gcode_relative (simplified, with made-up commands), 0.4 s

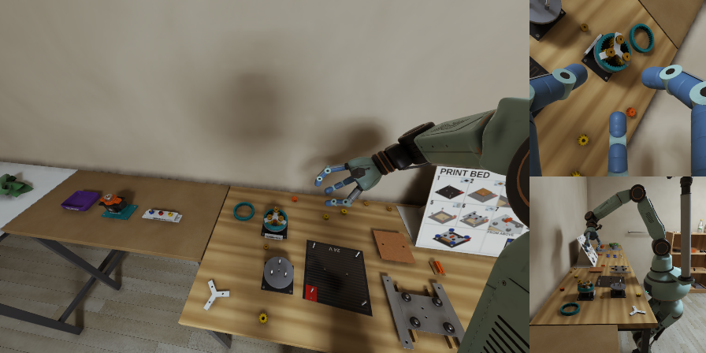R 446 28 255, 6 72 -70, 99 7 15, 52, tips 0 -38 147, 28 16 147, -28 16 147. Base. Camera 59 210 669, 74 0 -68, 0 -100 0

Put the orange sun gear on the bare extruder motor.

G91 G1 X40.0 Y2.7 Z-50.1 A-13.3 B-3.3 C19.7 S28.0
M100 (thumb) 0.0 5.5 -1.0
M100 (index) -4.9 -2.1 -1.2
M100 (middle) 4.9 -2.1 -1.2
